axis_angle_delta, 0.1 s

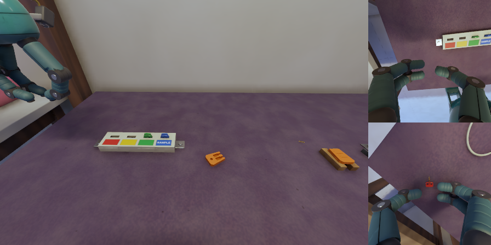R 294 -706 12, 0 1 -100, 60 80 1, 27, tips 0 -23 129, 12 22 131, -12 21 130. L 415 240 132, -1 0 -100, -18 -98 0, 18, tips 0 18 130, 12 -17 131, -12 -17 130. Base. Head 0 36. Camera 195 0 242, 81 0 -59, 0 -100 0

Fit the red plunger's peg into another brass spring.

right position: -0.1 0.0 0.0; rotation: 0.00 -0.02 1.00 24.5; thumb: 0.0 0.0 0.0; index: 0.0 0.0 0.0; middle: 0.0 0.0 0.0
left position: 0.0 0.0 0.0; gripper: 1.9; thumb: 0.0 0.1 0.0; index: 0.0 0.0 0.0; middle: 0.0 0.0 0.0
base: 0.0 0.0 0.0
head: -0.1 -0.1
